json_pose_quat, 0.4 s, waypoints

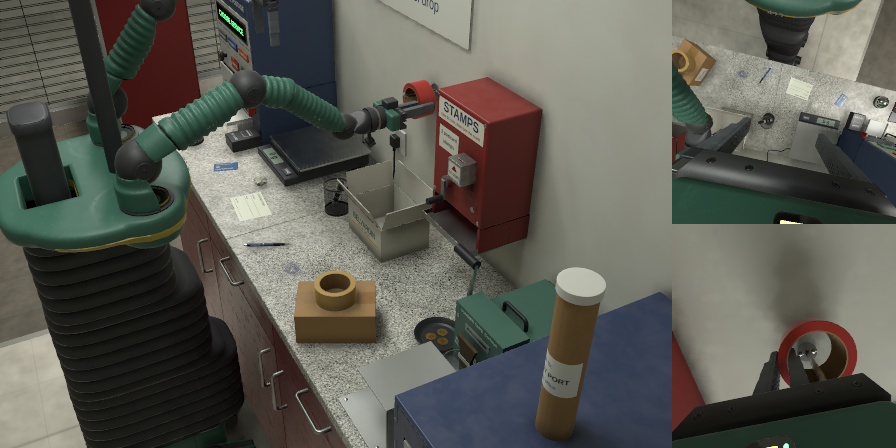R 875 -161 392, 100 0 0, 0 100 0, 15. L 512 98 584, 0 0 -100, 0 100 0, 110. Base. Camera -124 -1774 1275, 33 76 -56, 90 -42 -4
{"right": {"position": [0.875, -0.161, 0.392], "rotation": [0.708, -0.002, 0.706, 0.001], "gripper": 0.015}, "left": {"position": [0.512, 0.098, 0.584], "rotation": [0.001, 0.000, -1.000, -0.001], "gripper": 0.110}, "base": [0.000, 0.000, 0.000]}

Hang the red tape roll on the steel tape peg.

{"right": {"position": [0.887, -0.160, 0.375], "gripper": 0.044}, "left": {"position": [0.511, 0.098, 0.584], "rotation": [0.002, 0.000, -1.000, 0.000]}}
